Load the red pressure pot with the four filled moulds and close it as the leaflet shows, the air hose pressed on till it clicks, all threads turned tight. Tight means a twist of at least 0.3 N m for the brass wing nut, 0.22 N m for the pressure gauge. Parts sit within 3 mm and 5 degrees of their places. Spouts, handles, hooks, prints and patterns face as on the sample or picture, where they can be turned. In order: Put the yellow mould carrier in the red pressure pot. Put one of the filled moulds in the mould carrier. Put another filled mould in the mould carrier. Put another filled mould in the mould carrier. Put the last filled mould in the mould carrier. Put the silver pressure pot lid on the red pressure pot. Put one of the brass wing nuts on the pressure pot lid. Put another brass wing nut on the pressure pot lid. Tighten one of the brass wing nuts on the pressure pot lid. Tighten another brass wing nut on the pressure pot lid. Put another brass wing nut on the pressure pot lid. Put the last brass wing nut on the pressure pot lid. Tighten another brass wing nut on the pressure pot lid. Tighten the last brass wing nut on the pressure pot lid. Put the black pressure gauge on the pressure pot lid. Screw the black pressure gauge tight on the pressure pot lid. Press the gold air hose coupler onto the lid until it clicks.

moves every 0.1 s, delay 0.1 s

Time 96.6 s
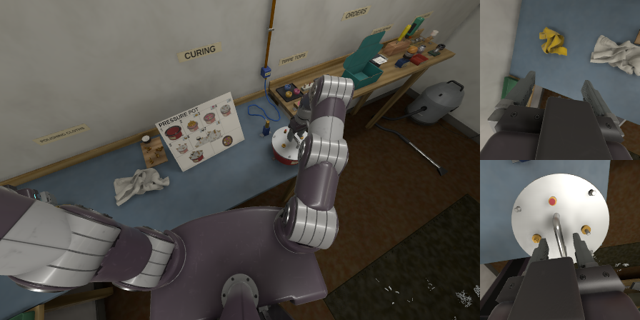C560 R574681391500600500590500543050e562576344 L354626289452586517578533552094e430529262

R493477492501514500500 L525496550512493494500
R488483487501517500500 L524497549512494494500
R485487483500518500505 L523497546512494494500
R483491480500519500500 L520497538510495494500
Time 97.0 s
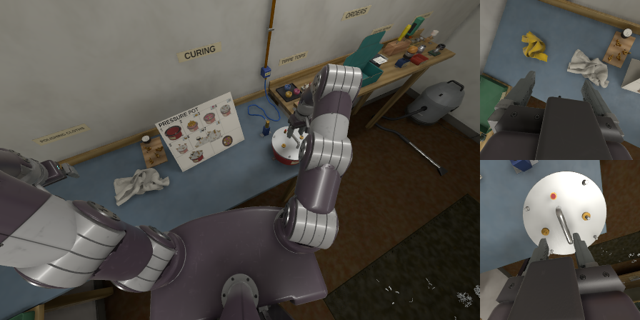C560 R571673387500600502597499524051e560567340 L364624309457586526574518564094e433528265

R481495480501519501500 L516497530507496495500
R481497480501519501500 L510498521505498497500
R482498479501519501500 L507499513503499498500
R482499479501519501500 L504499505502500498500
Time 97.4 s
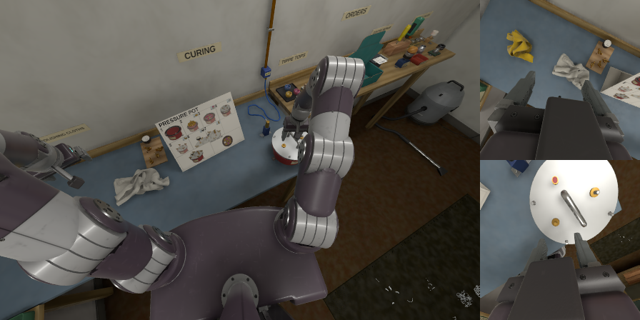C560 R563671379501600503600500496055e555560336 L370624320460586531571508569094e434529268

R482501479501519501500 L502499501
R482503479501518501500
R483504479501518501500
R484504480501518501500
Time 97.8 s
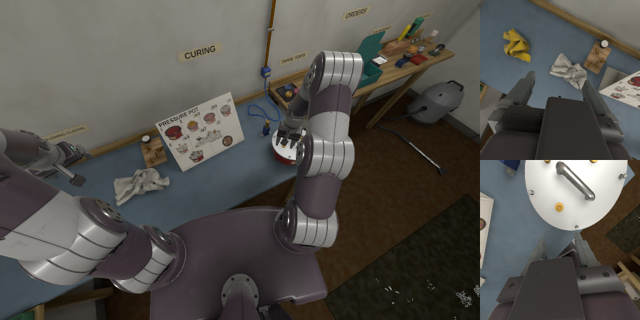C560 R555672371501600505595501469055e551555333 L370624321461586532572507570094e434529269

R486504482501517501500
R488503485501513502500
R490502488500510502500
R493501491500507501500
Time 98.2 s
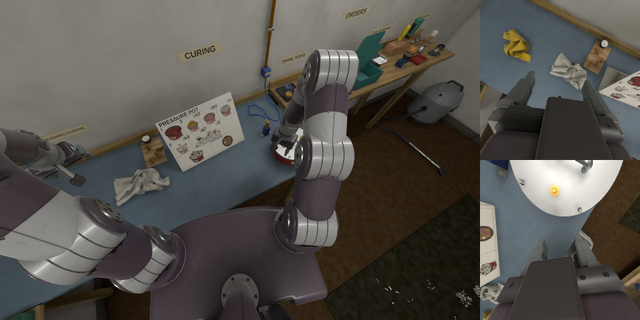C560 R550674364500600506586503449055e548554332 L370624321461587532572506569094e434529269

R496500494500504500500
R499500497500502500500
hold
hold
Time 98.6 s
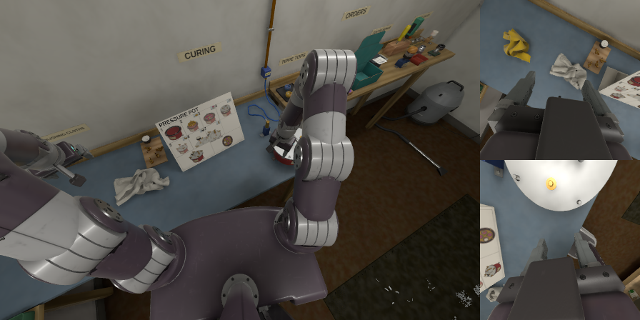C560 R548674363501600506583503444055e546553331 L370624321461587532572506569094e434529269

hold
hold
hold
L499500499
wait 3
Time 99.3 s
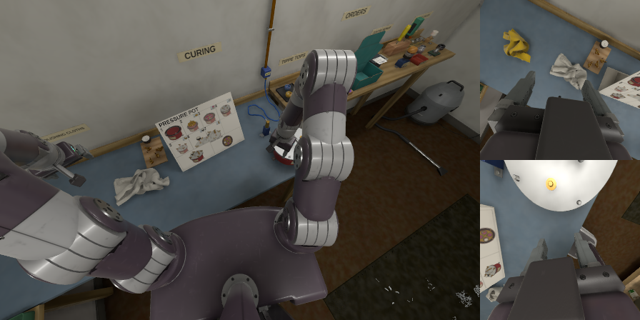C560 R548674363501600506583503444055e546553332 L370624321461587532572506569094e433529269

R501500499 B501503503
B503510511
B507521523
B511533536
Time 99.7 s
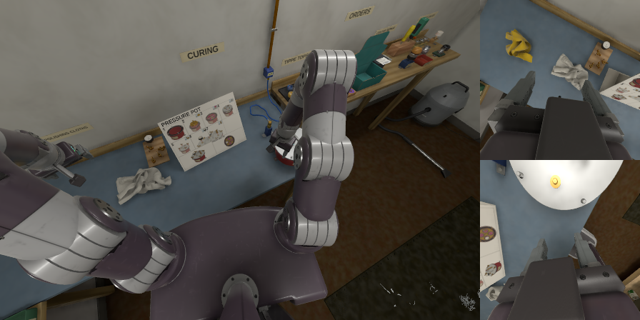C560 R547674363500600506583503444055e546553331 L369623321461586532572507569094e433529269

B514544548
B516553557
L497500498 B517560563
B518563567
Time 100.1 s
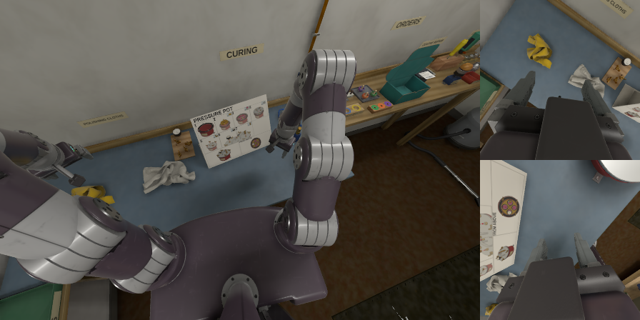C560 R547674362500600506583503444055e551553329 L369624321461587532572507569094e436529269

B518565571
B518565570
B517562567
B517557562
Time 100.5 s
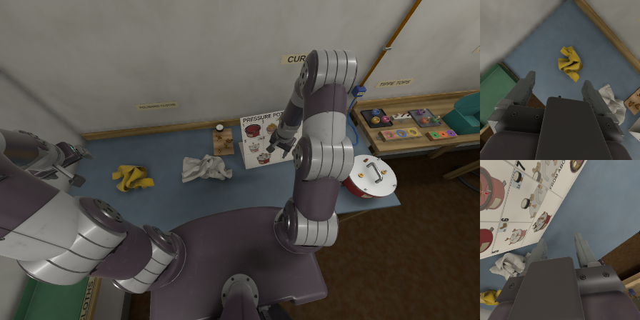C560 R548674362501600506583503444055e552553329 L370624321461586532572506569094e438529269

B515550555
B513541544
B509530533
B506519520
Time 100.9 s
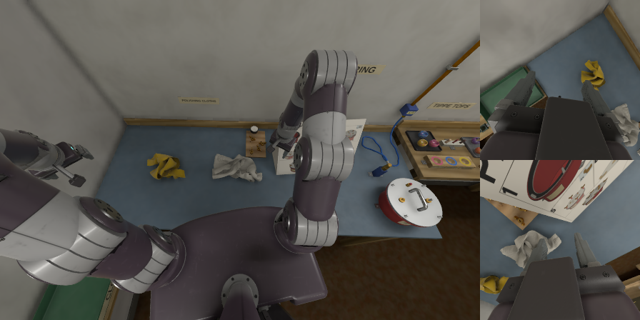C560 R549674362501600506583502444055e551553330 L371624321462587532572506569094e438529268

B502508509
hold
hold
hold
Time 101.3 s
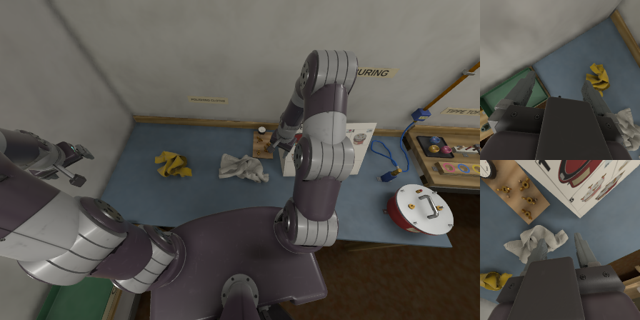C560 R549674363501600506583503444055e547553332 L371623321461586532572506569094e434529268

hold
hold
hold
hold
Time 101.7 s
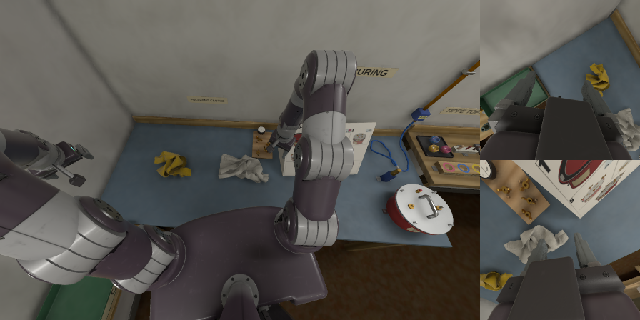C560 R548674363501600506583503444055e547553332 L370624321461587532572506569094e434529269

hold
R501499499
hold
R499500501500502500500
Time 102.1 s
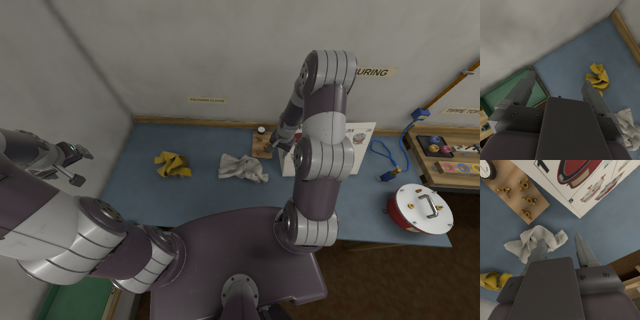C560 R548674363500600506583503444055e546553332 L370624321461586532572506569094e433529269

R496502503500504500500
R492504507500509501500
R489506512499514501500
R486508516499517501500
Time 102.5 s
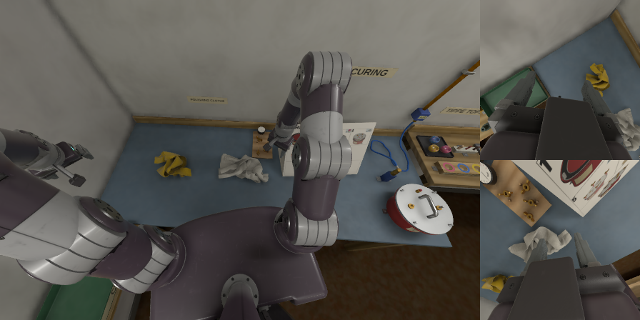C560 R546675365500600506577503437055e545555333 L370624321461586532572506569094e434529269

R485509517499519502500
R484509516500519502500
R485509516500519501500
R484510516499519501500
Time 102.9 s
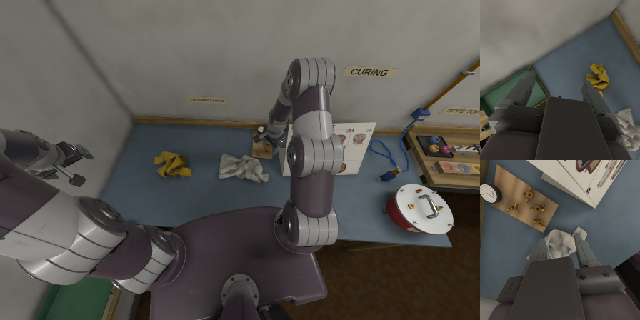C560 R540680372500600504558503418055e541560337 L370624321461586532572506569094e434529268

R485511517499519501500
R485511517500519501500
R486512516500519501500
R486514514500519501500
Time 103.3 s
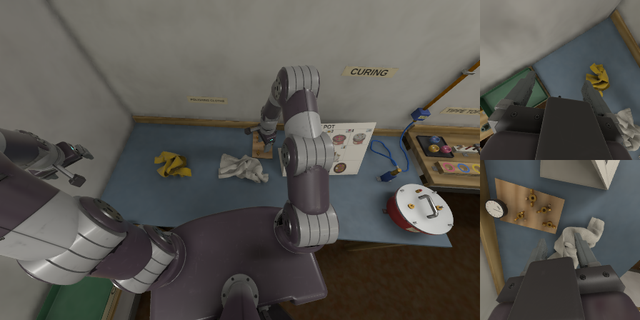C560 R533684380500600502533502405055e537567342 L370624321461586532572506569094e434529268

R487515513500520501500
R489517511500519501500
R492518509499517500500
R495519505499515500500
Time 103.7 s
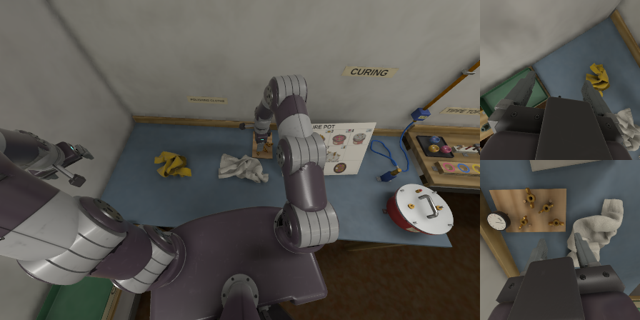C560 R528691385500600501505501400055e534576345 L370624321461586532572506569094e434529268

R497519503500512500500
R499517500501507501500
R500513499
R501507499
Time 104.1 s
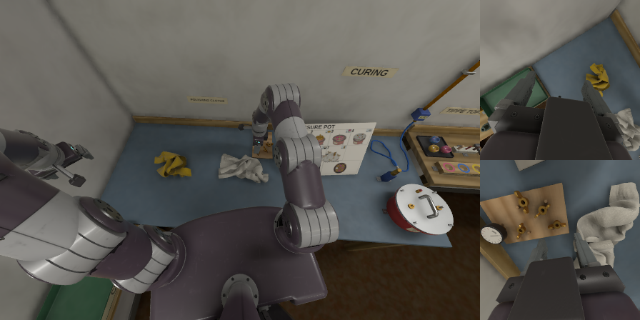C560 R527699387500600500491500400055e533584348 L370624321461587532572506569094e434529268

R501502499500500500500
hold
hold
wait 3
R506500500
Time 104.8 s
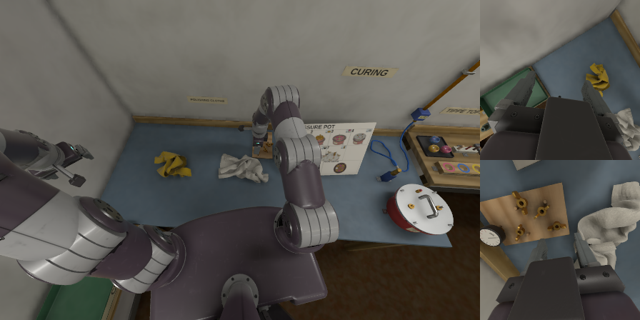C560 R527701387500600500490500400055e533586348 L370624321461587532572506569094e434529268

R511503501500501499500
R511510502
R507517501
R504521500
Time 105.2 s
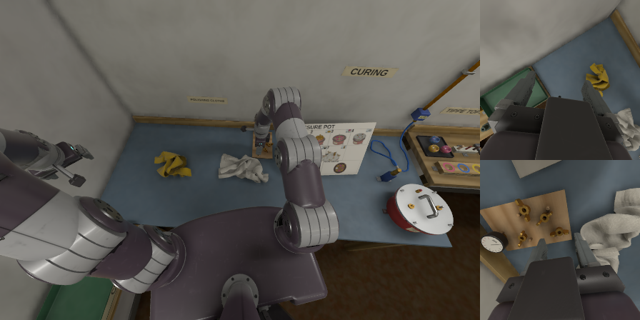C560 R530703388500600500489500401055e534588349 L370624321461586532572506569094e434529268

R502520500
R500514499
R500508499
R500503499
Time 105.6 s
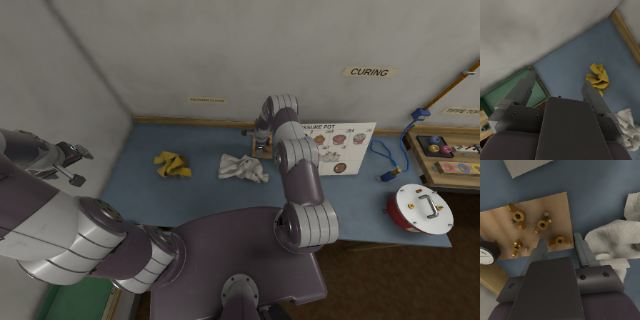C560 R531711387501600500490500401055e535595350 L370624321461587532572506569094e434529268

R501501499
hold
R500499499500500500460
R500499499500500500460
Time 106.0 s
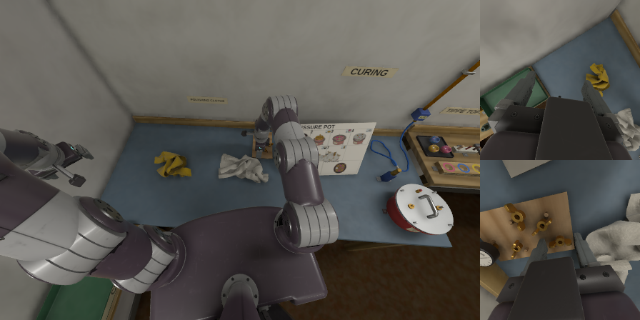C560 R531712388501600500490500401054e535596351 L370624321461586532572506569094e434529268

R500499499500500500460
R501499499501500500490
R501499499501500500490
R501499499500500501490
